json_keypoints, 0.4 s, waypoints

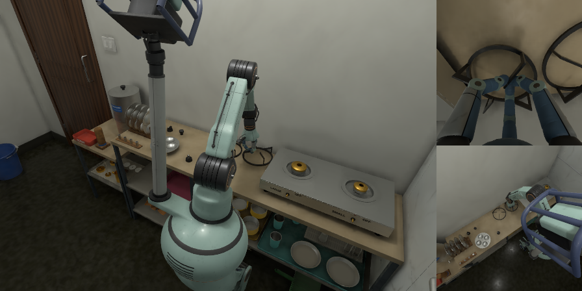R 481 71 72, 7 -11 -99, 68 73 -3, 0, tips 0 -9 145, 4 4 145, -5 4 145. Base. Camera -596 -346 917, 70 41 -58, 51 -86 1
{"arm": {"points": [472.1, 83.9, 190.5, 474.1, 63.3, 71.9, 487.7, 78.0, 71.3], "thumb": [0.0, -8.8, 145.1], "index": [4.0, 4.4, 144.9], "middle": [-5.3, 4.4, 144.7]}, "base": [0.0, 0.0, 0.000]}

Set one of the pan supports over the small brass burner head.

{"arm": {"points": [471.9, 85.0, 201.8, 458.1, 46.1, 84.2, 503.7, 95.1, 81.8], "thumb": [0.0, 23.1, 120.2], "index": [-31.8, -18.6, 104.0], "middle": [29.9, -17.3, 104.4]}, "base": [-0.1, 0.0, 0.000]}
